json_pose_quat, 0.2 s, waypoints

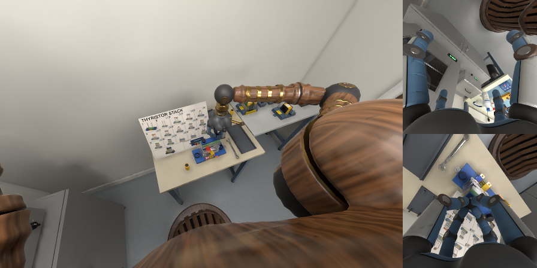R 484 -283 207, 0 0 -100, 1 100 0, 15, tips 0 -16 178, 17 0 179, 0 18 178, -18 0 178. L 128 526 514, 0 0 -100, 0 -100 0, 195, tips 0 110 179, 110 0 179, 0 -110 179, -110 0 179. Base. Head -22 55. Camera 103 -28 850, 53 -22 -82, -38 -93 0
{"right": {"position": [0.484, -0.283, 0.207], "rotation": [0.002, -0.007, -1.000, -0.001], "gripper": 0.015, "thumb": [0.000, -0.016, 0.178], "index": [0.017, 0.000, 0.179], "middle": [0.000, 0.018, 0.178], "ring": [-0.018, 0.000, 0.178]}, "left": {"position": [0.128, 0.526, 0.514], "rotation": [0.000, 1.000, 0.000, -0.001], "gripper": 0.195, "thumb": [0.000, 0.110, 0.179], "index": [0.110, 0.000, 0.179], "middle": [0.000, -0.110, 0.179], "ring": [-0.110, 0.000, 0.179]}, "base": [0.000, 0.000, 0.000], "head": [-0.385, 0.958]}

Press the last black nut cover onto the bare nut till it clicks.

{"right": {"position": [0.484, -0.283, 0.203], "rotation": [0.002, -0.007, -1.000, -0.002], "gripper": 0.000, "thumb": [0.000, 0.003, 0.166], "index": [-0.012, -0.001, 0.160], "middle": [0.001, -0.009, 0.161], "ring": [0.010, 0.001, 0.160]}, "left": {"rotation": [0.000, 1.000, 0.000, 0.000]}, "head": [-0.383, 0.959]}
